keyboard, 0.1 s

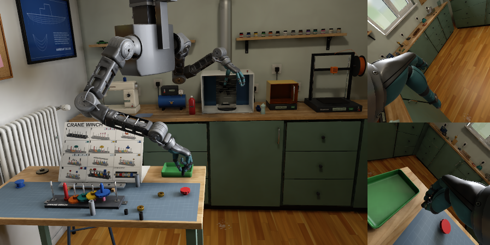R -33 591 1270, -1 100 -1, 98 1 21, 5, tips 15 38 123, 24 58 125, 5 58 125, -10 42 58. L 305 306 1901, 0 100 0, -81 0 58, 96, tips 15 12 123, 21 -106 124, 4 -106 125, -13 -107 122. Base. Camera 660, -1 28 96, 100 5 0

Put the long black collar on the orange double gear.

R> a21 r4 s7 q1 x5 ring 0 1 -2
